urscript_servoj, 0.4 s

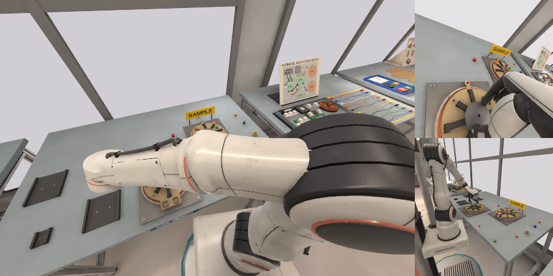R joints -66 -5 124 -63 82 89, 345 309 81, 0 2 -100, 87 -49 -1, 30, tips 22 31 177, 23 101 178, 9 64 90, -14 61 80, -31 60 73. Torso joints 424. Base. Head -8 47. Camera 19 146 631, 68 -10 -73, -14 -99 0
servoj([-1.1462, -0.0861, 2.1681, -1.0953, 1.4309, 1.5587])
rq_move(199)
set_thumb([0.022, 0.031, 0.177])
set_index([0.023, 0.101, 0.178])
set_middle([0.009, 0.064, 0.090])
set_ring([-0.014, 0.061, 0.080])
set_little([-0.031, 0.060, 0.073])
set_torso([0.424])
set_base([0.000, 0.000, 0.0000])
set_head([-0.1398, 0.8188])

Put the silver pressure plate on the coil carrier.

servoj([-1.1286, -0.0954, 2.1915, -1.1083, 1.4315, 1.5716])
rq_move(228)
set_thumb([0.023, 0.053, 0.172])
set_index([0.024, 0.080, 0.173])
set_little([-0.031, 0.060, 0.072])
set_base([0.000, 0.000, -0.0001])
set_head([-0.1376, 0.8200])
